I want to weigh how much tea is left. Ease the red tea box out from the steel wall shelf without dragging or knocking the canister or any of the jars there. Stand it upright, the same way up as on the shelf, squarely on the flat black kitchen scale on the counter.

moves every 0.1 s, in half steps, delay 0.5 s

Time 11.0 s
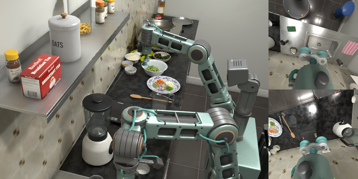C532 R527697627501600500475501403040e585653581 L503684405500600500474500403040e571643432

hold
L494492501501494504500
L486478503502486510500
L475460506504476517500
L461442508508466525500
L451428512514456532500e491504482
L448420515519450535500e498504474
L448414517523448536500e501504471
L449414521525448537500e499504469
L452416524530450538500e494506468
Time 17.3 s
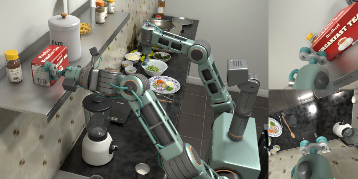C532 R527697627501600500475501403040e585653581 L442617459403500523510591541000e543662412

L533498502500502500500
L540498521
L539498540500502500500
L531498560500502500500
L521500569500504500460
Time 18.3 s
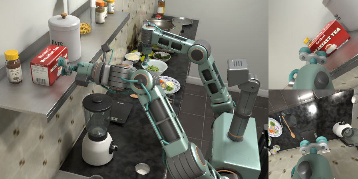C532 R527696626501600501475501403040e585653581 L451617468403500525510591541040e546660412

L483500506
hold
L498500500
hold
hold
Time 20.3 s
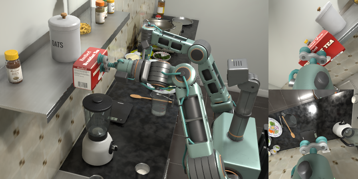C532 R527696626501600500475501403040e585653581 L483615469404501528512591540000e557656403

R501498498 L541590591502514501500e478496536
R498496482500502500500 L541590591500514502500e480492544
R493494463500506500500 L539592591500514502500
R489490439500512500500e517484475 L539592591500514502500
R490484416500518500500e529476468 L538590589500514502500
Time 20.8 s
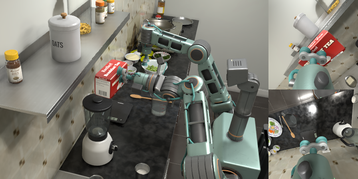C532 R526697627501600500475501403040e585653581 L497637490408500540517591538000e556658401

R497480394500524500500e538472462 L541592591500514502500
R503478384498528500500e540474461 L542590589502514501500
R510478378498534500500e544476462 L541592593502514501500
R515480383498536500500e545478466 L539590591501514504500e515486614
R521486398498536500500e545482481 L539588591501512504500e524490618
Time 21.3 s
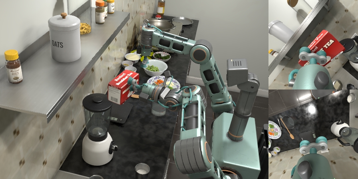C532 R525695617501600501469501405040e586652578 L507662515414501551522591535000e551656414

R526496413498534500460e543486498 L541588591502512501500e517506621
R522514439498526500500e532494523 L537580584502512501500
R513530460498516500500e523500542 L530570571500510502500
R504542481498508500500e511506555 L519554553500508502500
R501544494e502510557 L512534534
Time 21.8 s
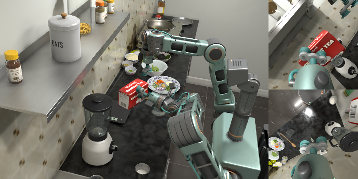C532 R526690586500600501443501418040e597645568 L518687539422501562526591532000e549653440

R500538500 L506516515502502501500
R502532500 L503504503505500503500
R502524500
R500516500
hold
